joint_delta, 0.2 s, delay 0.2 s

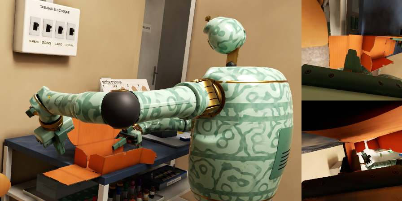R joints 59 23 -72 86 -79 40 -72, 489 88 916, 3 94 -34, -100 4 1, 2. L joints 66 85 -65 97 141 -78 16, 451 414 968, 21 -53 -82, -20 -84 50, 0. Torso joints 314. Base. Camera -374 1201 1317, 53 -83 -14, -83 -55 12

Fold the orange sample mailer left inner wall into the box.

R498500501500500498496498 L435424487243656417288500 B500500500
